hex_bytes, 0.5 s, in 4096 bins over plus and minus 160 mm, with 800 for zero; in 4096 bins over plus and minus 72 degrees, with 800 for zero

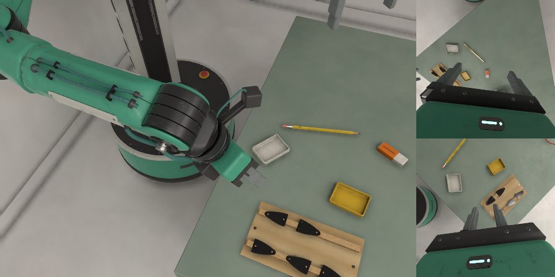R 32 568 306, 49 87 5, 53 -25 -81, 36. L 243 439 555, 0 100 0, 91 0 41, 110. Camera 1540, -6 83 56, 100 7 0

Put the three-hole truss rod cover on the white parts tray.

895ACBC2E68F887B99AD57FE805802800800800000
